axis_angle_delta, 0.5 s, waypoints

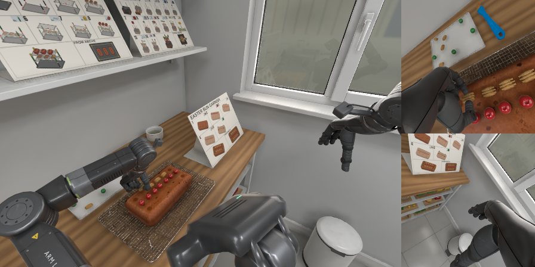R 422 -277 351, 0 0 -100, 100 0 0, 96, tips 15 -12 123, 21 106 124, 4 106 125, -13 107 122, -28 104 102. L 480 327 102, -8 -23 -97, -34 -91 24, 5, tips 17 -33 106, 18 -61 108, 7 -45 63, -10 -43 56, -22 -42 51. Base. Camera -32 73 679, 85 5 -52, 5 -100 0

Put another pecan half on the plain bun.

right position: 0.0 0.0 0.0; thumb: 0.0 0.0 0.0
left position: 0.0 -0.1 -1.1; rotation: -0.01 0.03 1.00 2.0; gripper: 0.0; thumb: 0.0 -0.3 -0.1; index: 0.1 0.5 -0.2; middle: 0.0 0.0 0.0; ring: 0.0 0.1 0.0; little: 0.0 0.0 0.0
base: 0.0 0.0 0.0
